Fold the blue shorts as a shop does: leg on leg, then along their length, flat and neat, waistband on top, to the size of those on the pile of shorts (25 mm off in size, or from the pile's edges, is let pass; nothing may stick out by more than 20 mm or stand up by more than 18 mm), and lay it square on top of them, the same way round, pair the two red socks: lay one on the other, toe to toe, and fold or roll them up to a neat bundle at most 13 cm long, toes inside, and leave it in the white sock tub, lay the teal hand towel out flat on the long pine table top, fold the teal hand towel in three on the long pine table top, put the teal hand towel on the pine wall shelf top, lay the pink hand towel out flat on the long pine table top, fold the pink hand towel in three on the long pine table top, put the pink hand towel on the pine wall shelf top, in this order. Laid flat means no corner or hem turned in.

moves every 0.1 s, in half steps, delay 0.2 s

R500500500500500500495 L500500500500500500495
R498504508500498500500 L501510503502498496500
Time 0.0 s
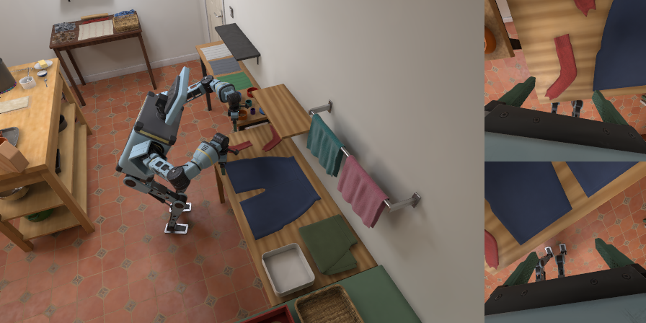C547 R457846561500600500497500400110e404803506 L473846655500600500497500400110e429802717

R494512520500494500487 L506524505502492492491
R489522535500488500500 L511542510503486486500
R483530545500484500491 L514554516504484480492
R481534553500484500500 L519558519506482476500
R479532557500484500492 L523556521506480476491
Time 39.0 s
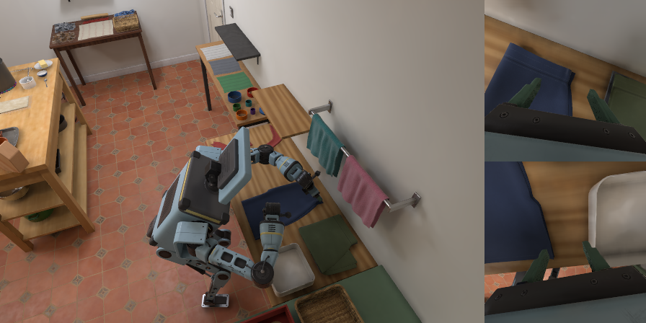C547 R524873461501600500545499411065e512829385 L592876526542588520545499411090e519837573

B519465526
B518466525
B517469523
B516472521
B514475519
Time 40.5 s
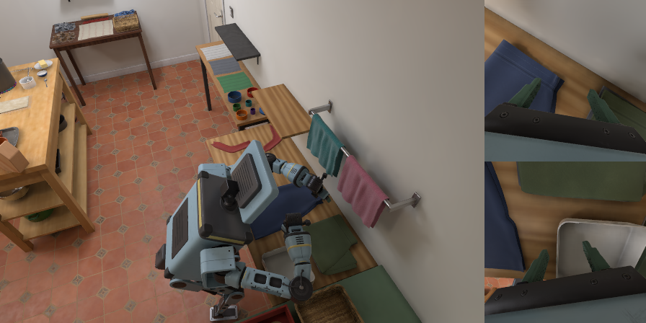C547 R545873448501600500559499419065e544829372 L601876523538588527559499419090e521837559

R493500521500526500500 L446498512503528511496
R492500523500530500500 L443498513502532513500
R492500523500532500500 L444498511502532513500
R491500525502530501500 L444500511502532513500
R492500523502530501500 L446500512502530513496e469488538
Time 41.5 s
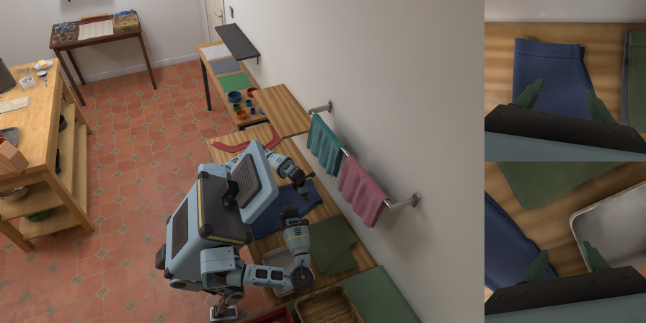C547 R541873460500600499507499400065e547829384 L572875530531594512503511401081e504836581

R494500524503530499500 L452500513505532512500
R494500524502530501500 L455500513504532514500
R494500524500530500500 L457500513502530513496
R493500526500530500500 L459500514502530513500
R493500526500530500500 L460500515502532513500
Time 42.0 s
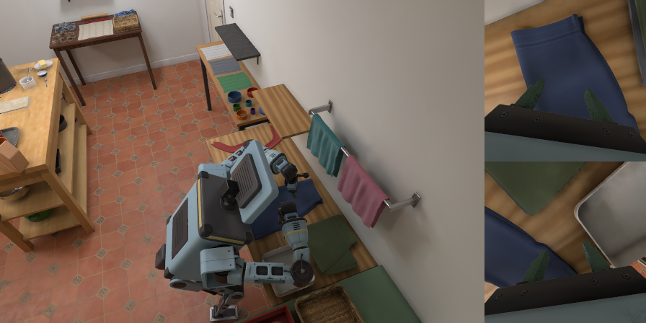C547 R540873466500600500481500402065e547829391 L560875534524597508476513404073e496835588

R493500526502530501500 L463500514503532511500
R495500527502530501500 L462502516503532511497
R495500527500530500500 L462502516502530513500
R495502527500532500500 L465500515502530510500
R499504529500534500500 L468502515501530507500
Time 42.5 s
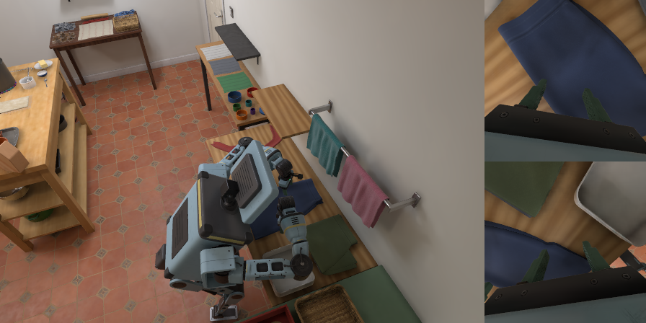C547 R538873473500600500454500411065e547829398 L550875538516599505447512416070e489834592

R500508530500532500500 L468506515501530507500e468488517
R503510529500532500500 L468508517501530507500e470492514
R505514530500534500500 L469510515501530507497e470498514
R508518531501534498500 L469514515501528507500
R510520532501534498500 L471514516499528506500
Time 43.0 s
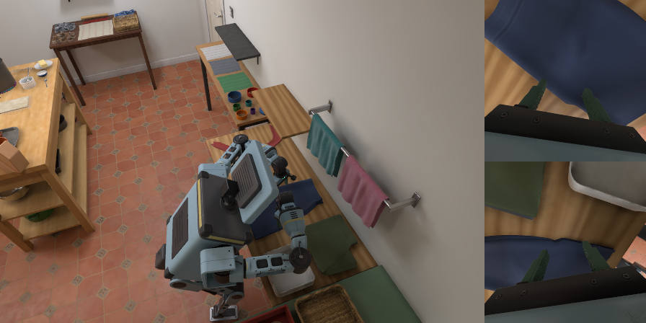C547 R539875482500600500426499433065e547830406 L540877543509600502423508437067e481832597

R511520535500534500500 L473516517499530506500
R511522535502532501500 L474518516501530507500
R511524535502532501500 L474518516501530507500
R513522532500532500500 L476518515499528506500
R512518529500528500500 L481516515500524504500
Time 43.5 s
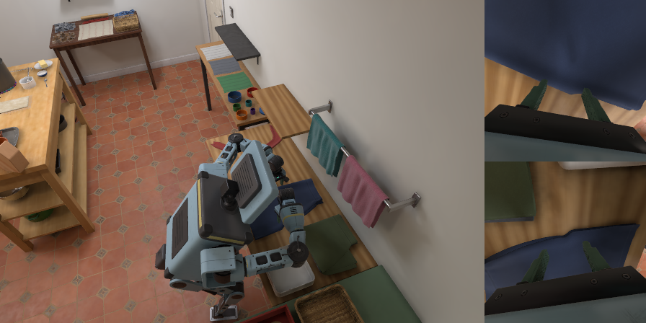C547 R541880491500600500410500456065e545833414 L533881547504600500409503458067e474833599

R508514523501520498500 L487512511500518504500
R505508512501510498500
L499500502500502500500
hold
R498500499500500500500 L500500500500500500500
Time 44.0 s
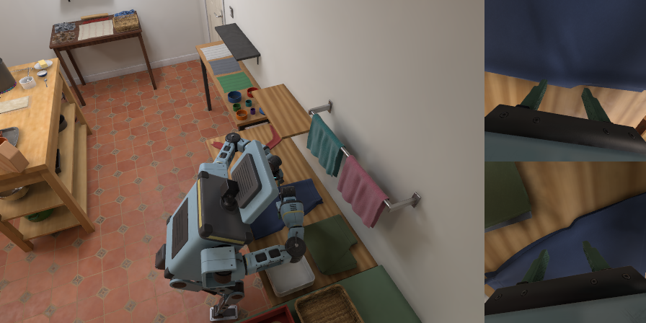C547 R544884496500600500403500474065e543834419 L530884550500600500403500474067e471833600

hold
hold
hold
L501500498
hold
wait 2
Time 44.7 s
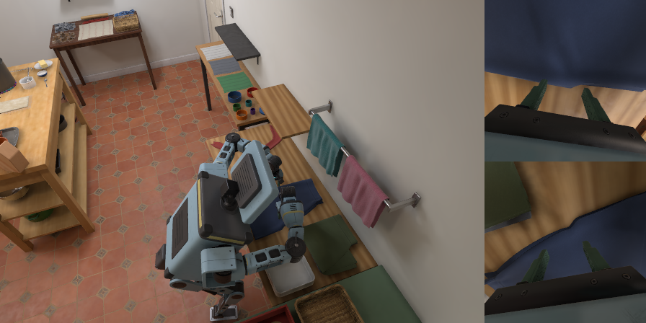C547 R544884496500600500403500474065e543834419 L530884550500600500403500474067e471833600

R502516501 L501514498
R502530501 L502528496
R501536503 L501536494
R500534504 L501536494
R499536502 L500536496
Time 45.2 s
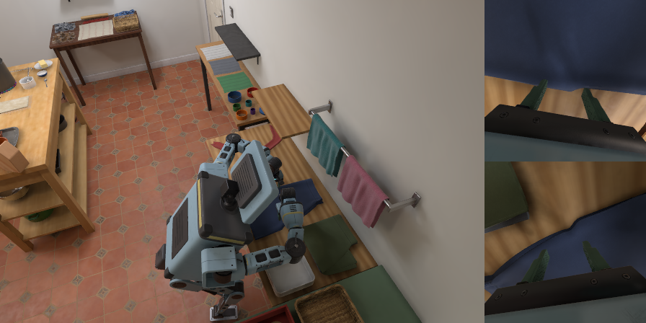C547 R544890497500600500403500474065e543837419 L530890549500600500403500474067e471835600

R499534502 L500532496502500501500
R501520503 L502520496
R500506500 L501506498500500500497
hold
hold
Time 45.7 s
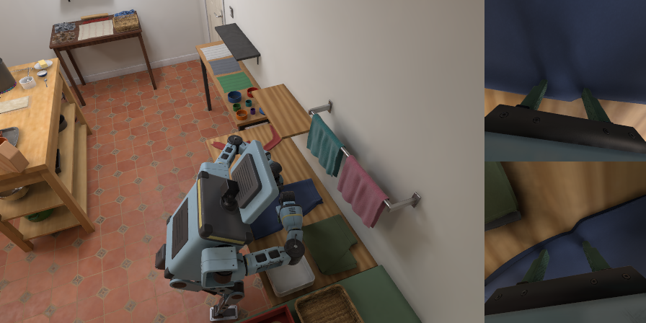C547 R544896497500600500403500474065e543840419 L530895548500600500403500474064e473837599

L500500500
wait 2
R500502500 L500502500500500500503
R500506500 L500504500
R500508500 L500506500500500500497
R500506500 L500508500
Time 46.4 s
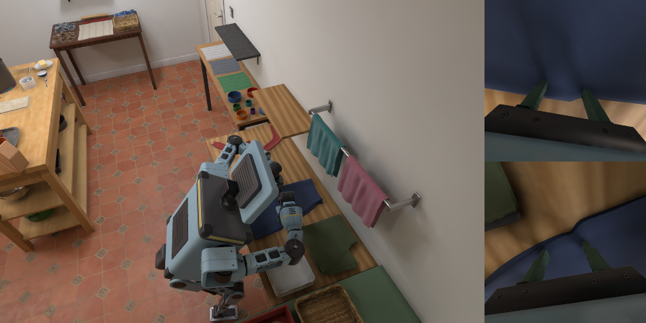C547 R544896497500600500403500474065e542840419 L530896548500600500403500474067e472837599

R500506500 L500508500
R500508500 L500506500
R500508500 L500506500
R502508501
L500506500500500500503
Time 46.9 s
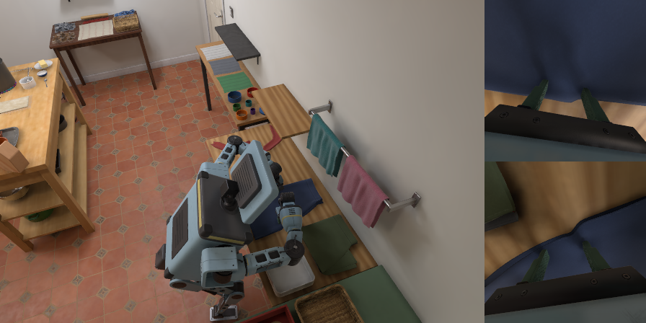C547 R544897497500600500403500474065e542841419 L530897548500600500403500474064e472837599

L500508500
hold
hold
R500508500500500500492 L499506502499500502490
L500506500500500500490
R500506500 L500506500500500500500
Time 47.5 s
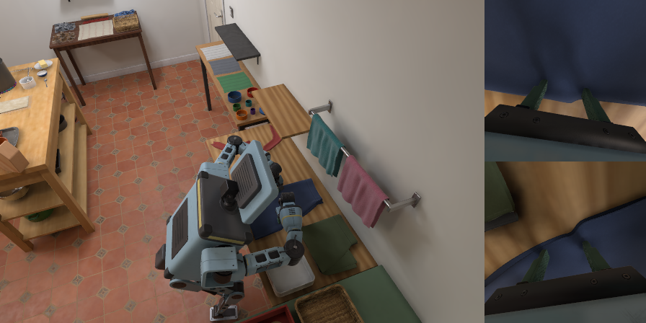C547 R544898497500600500403500474065e542841419 L530897548500600500403500474064e472837599

hold
R502508501500500500494 L499508502500500500495
hold
R500506500
L500506500
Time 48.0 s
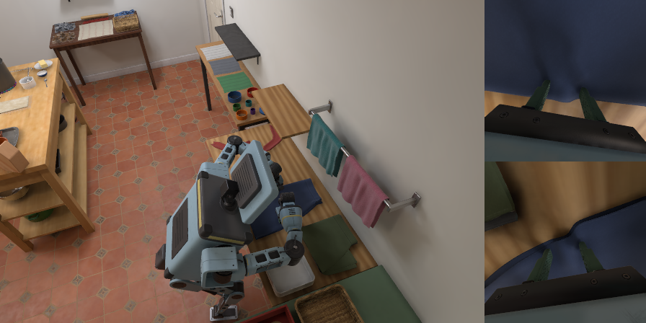C547 R544898497500600500404500474052e542841419 L530897548501600500403501474052e472837599

R501508498498500499493 L500506500499500502492
hold
hold
L499508502
R502506501500500500493 L499508502502500501493
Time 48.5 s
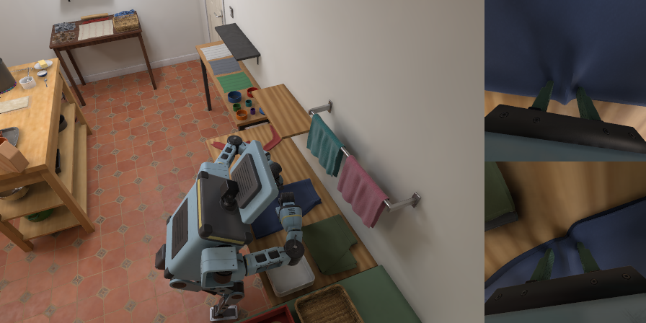C547 R544898497500600500404500474045e542841419 L530897548500600500403500474045e472837599

hold
hold
R500508500 L500506500
R500508500500502500493 L500506500500500500493
hold
L497508501
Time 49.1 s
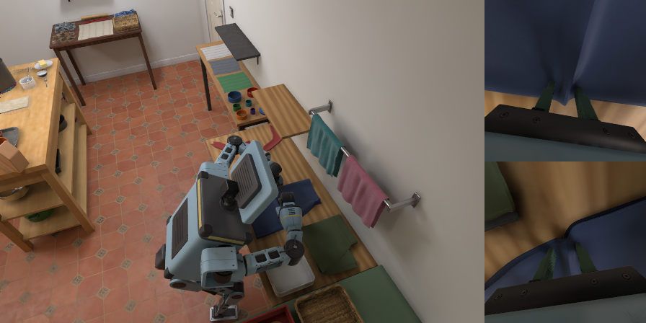C547 R544897497500600500403500474032e542841419 L530897548501600501403501474032e472838599

L497508501499500502500
R503506499499500502493 L500508500499500502493
hold
hold
R500508500
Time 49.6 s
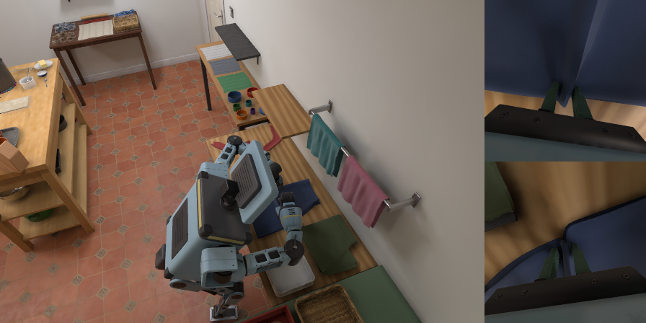C547 R544897497499600500403500474026e542841419 L530897548500600500403500474026e472838599

R500508500498500499493 L499506502500500500493
hold
hold
R501508498500500500500 L498508499
R501508498500500500492 L498508499501500503492
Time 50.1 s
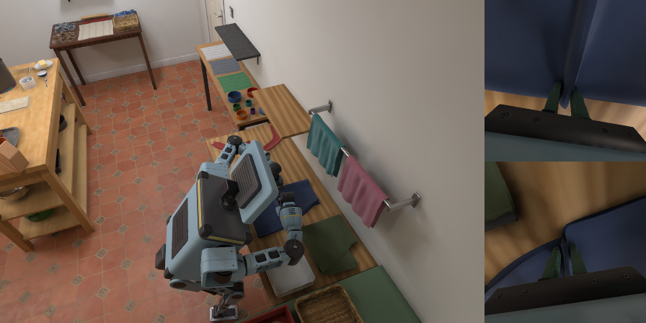C547 R544897497500600500403500474019e542841420 L530896548501600500403501474019e472837599

hold
R503508499500500500493 L499508502499500502500
R500508500500500500493
R500510500 L497508501499500502493
R500508500 L497508501499500502493
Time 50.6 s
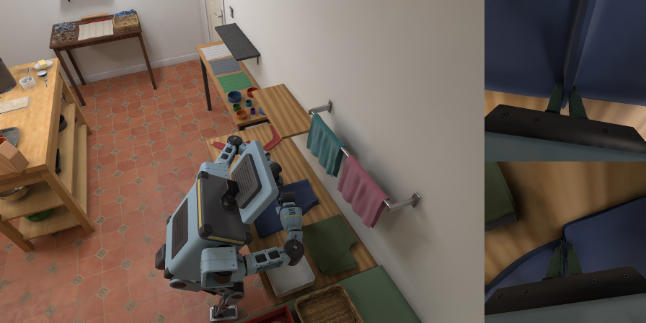C547 R544897497500600501403501474010e542841419 L530896548501600500403501474013e472837599

hold
R500508500499500502506
R500508500499500502490 L499508502501500503495
L499506502
hold
L499508502
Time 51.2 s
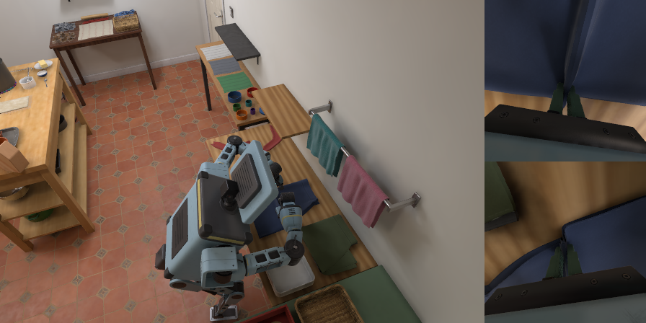C547 R544897497500600500403500474009e542841419 L530896548500600500403500474009e472837599

R500508500
hold
hold
R500508500
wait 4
L499506502
hold
hold
R500494500 L499496502
R500482500 L499482502
R498468499 L500468500
R498454499 L500456500
R500446500499500497500 L500450500499500497500
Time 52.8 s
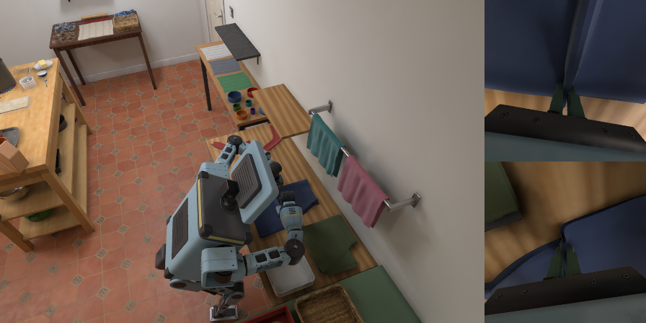C547 R544894497500600500403500474008e543839419 L530894548500600500403500474008e472836599

R502448501500500496500 L502448501501500494500
R502448501501498494500 L502450501503500495500
R503448499501498494500 L503448499503500495500
R504448500503500495500 L502448501503500495500
R504448502503500495500 L502448501501500494500
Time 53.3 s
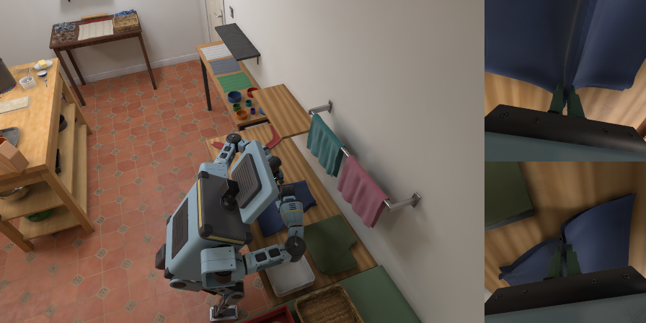C547 R544880497503600501404504473008e544831419 L530880548503600501404503474008e472833600

R504448502501500494500 L502448501501498494500
R504448502501500494500 L502448501503498495500
R505448503501498494500 L504448500503500495500
R508448502504498493500 L504448500503500495500e504480502
R508448502504500493500e497456496 L504448502502500492500
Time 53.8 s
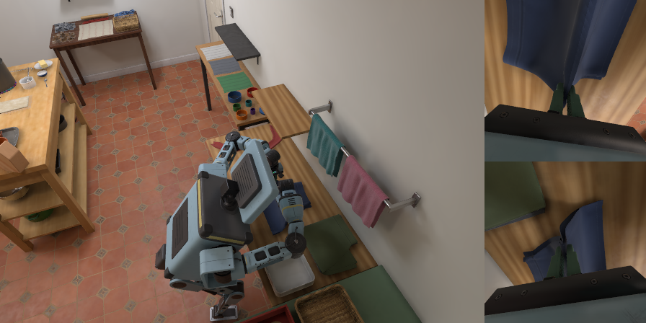C547 R546864497509600502404510473008e543822420 L531864548509600503404510473008e473829600

R506450501503500490500e496444495 L504450500503500490500
R508450502503498486500e494450495 L507450499505498487500
R513452500506498480500 L510452498507498483500
R519448499507498479500 L514450498507498479500
R521452495507498479500 L516452495507498479500
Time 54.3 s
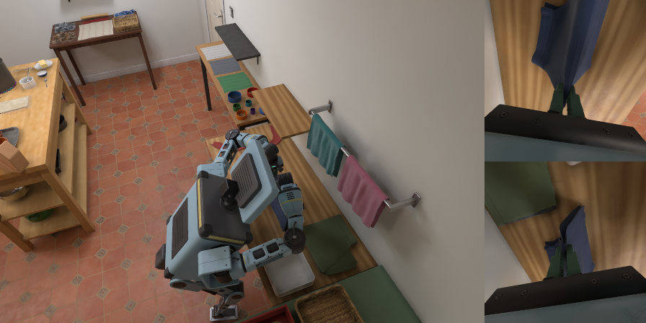C547 R548852498519598505406519472008e542810418 L533852548518598506406519472008e474823599

R523452494507498479500 L520450492507498479500
R526450493507498479500 L524452492507498479500
R530450491507498479500 L527452492507498479500
R532452490507498479500 L527452492507498479500
R534452491507498479500 L531452489508498477500e519478490
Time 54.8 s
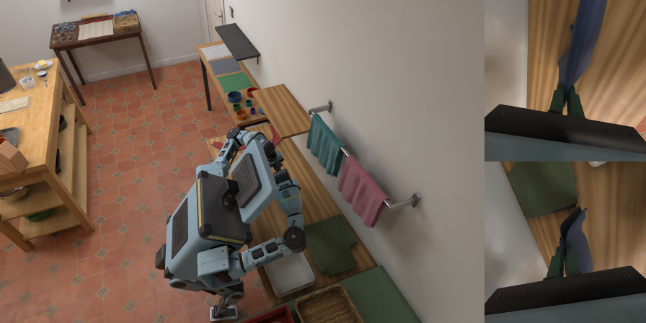C547 R555838496539591512413541472008e542802414 L539838546539591513413541472008e478820598

R534454491507498479500 L531454489507498479500e516474490
R529462493505498482500 L525462491505498482500e512474490
R522472493505498487500 L519472494505498487500e513488493
R514484496 L511484497e509494496
R505496498500500496500
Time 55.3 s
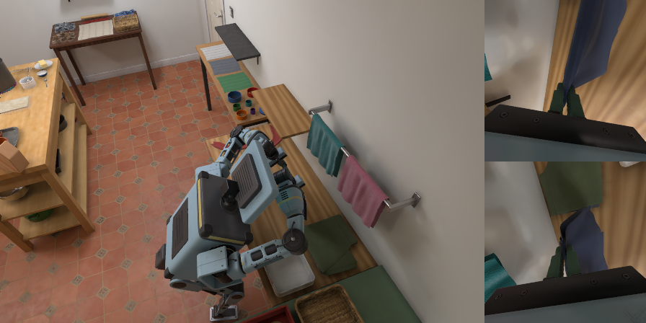C547 R563827494552583517421555473007e541798409 L545827544553583518421556473008e483814595

R500500500 L500498500501500498500
hold
hold
hold
hold
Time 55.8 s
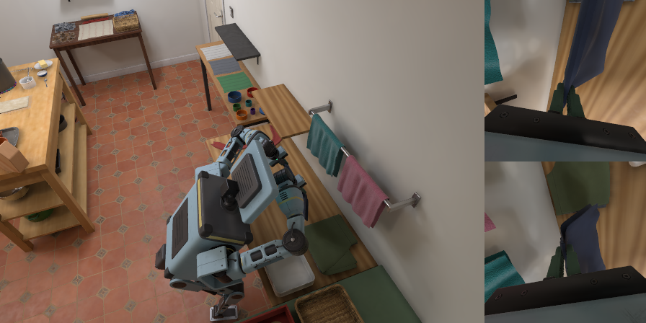C547 R564826494555582518423557473007e541797409 L546826544554582519422557474008e483814595

hold
hold
hold
hold
hold
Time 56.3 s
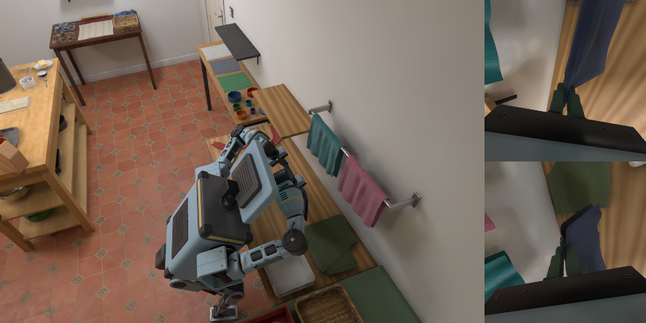C547 R564826494554582518423557473007e541797409 L546826544554582519422557474008e483814595

hold
hold
hold
hold
hold
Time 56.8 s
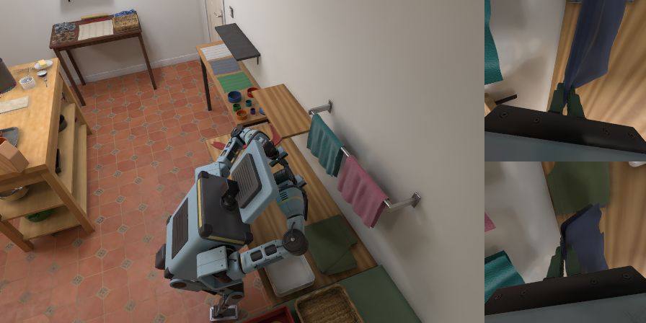C547 R564826494554582518423557473007e541797409 L546826544554582519422557474008e483814595

hold
hold
hold
hold
hold
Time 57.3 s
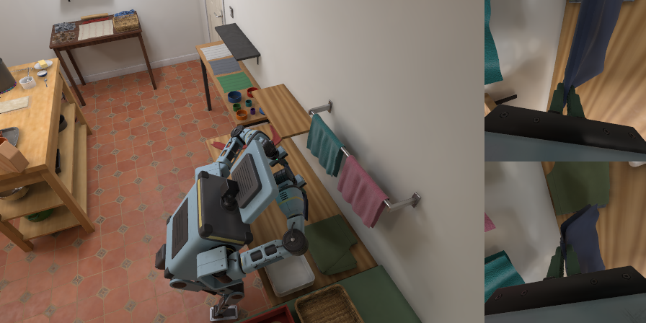C547 R564826494554582518423557473007e541797409 L546826544554582519422557474008e483814595

hold
hold
hold
hold
R508496489502500496500 L506498489500500496500
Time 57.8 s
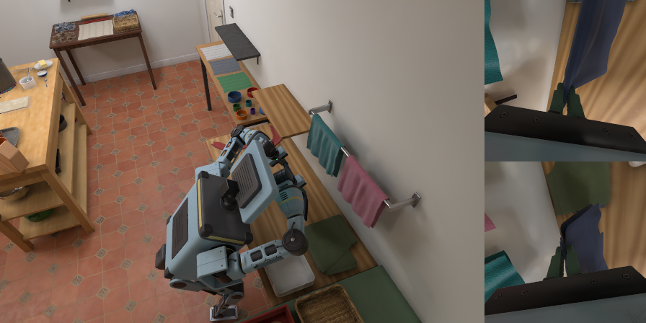C547 R564826494554582518423557473007e541797409 L546826544554582519422557474008e483814595

R515494476504500493500 L514494478502500492500e517488489
R523492465506500489500 L523492465504500488500e524478483
R527492458505500487500 L529490457505500487500e534478479
R530492455506500485500 L530490455506500485500e541482474
R533492454505500487500 L532492456506500485500e536478474
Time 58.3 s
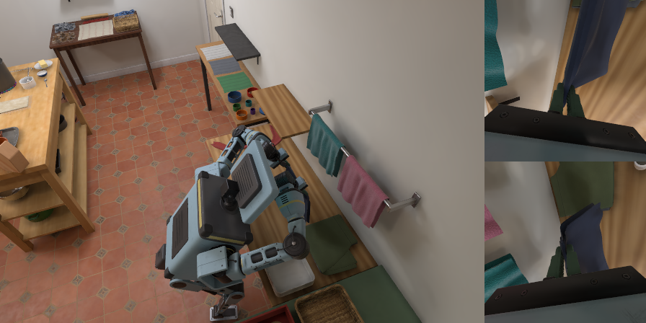C547 R567825488559578520426562475007e542798400 L550825538559578520426562475008e489811591

R532492456505500487500 L534494457506500485500e532474474
R532494456506500485500 L533494459506500485500e534478470
R534494457506500485500 L531494458506500485500
R534496457506502485500 L533494459506500485500
R534498457504502484500 L535496460506500485500
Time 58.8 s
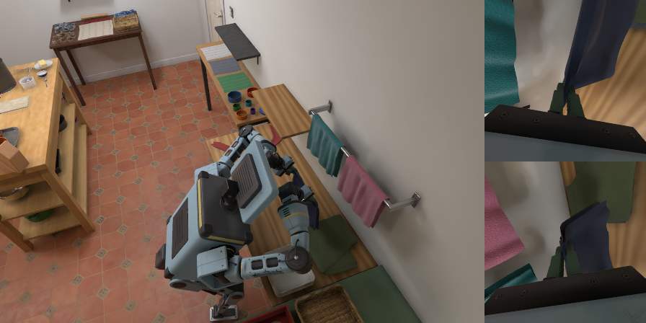C547 R576823476568569524435572478007e543800386 L559823526569569524435573478008e499805583

R533498459504500484500 L535496460506500485500
R535496460506500485500 L535498460506500485500
R535498460506500485500 L534500461506500485500
R535500460506500485500 L534500461504500484500
R537502460506500485500e488512453 L536500462506500485500
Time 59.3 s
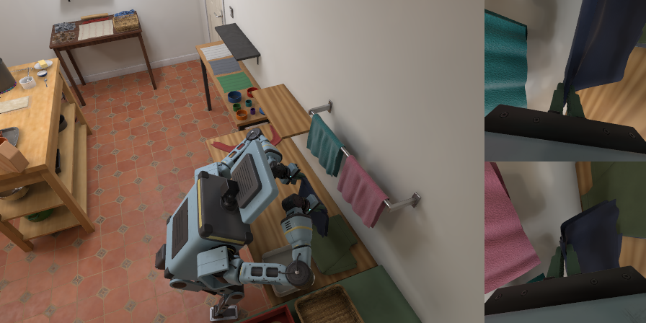C547 R585823465577558527445582481007e541805373 L568823514577558527445582481008e509804573

R538500461506500485500e489516456 L537500463506500485500
R537500460506500485500e490524459 L536502462507500483500
R538504461506502485500e489522460 L537504463507500483500
R538506461504502484500e489522465 L538506466506500485500
R539504464504500484500 L538504466506500485500
